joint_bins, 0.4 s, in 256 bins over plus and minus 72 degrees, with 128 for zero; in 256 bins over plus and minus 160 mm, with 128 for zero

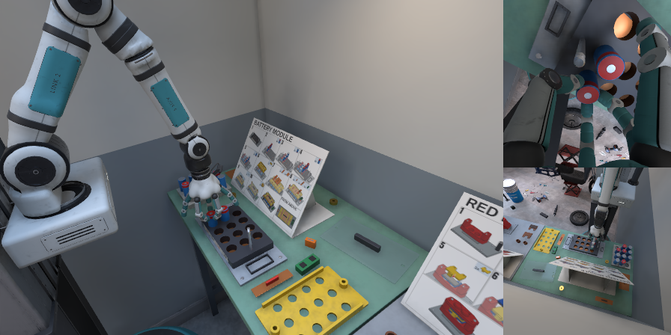R joints -2 27 135 -1 17 112, 421 15 79, 2 -1 -100, -31 -95 0, 26, tips 0 -20 146, 89 -29 145, 13 18 146, -13 17 146, -89 -29 145. Torso joints 801. Base. Camera 234 -721 656, 38 78 -49, 87 -48 -10

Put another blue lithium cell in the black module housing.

128 127 128 128 129 128 45 128 114 135 128 128 128 136 141 135 121 138 134 128 128 128 128 128 128 128
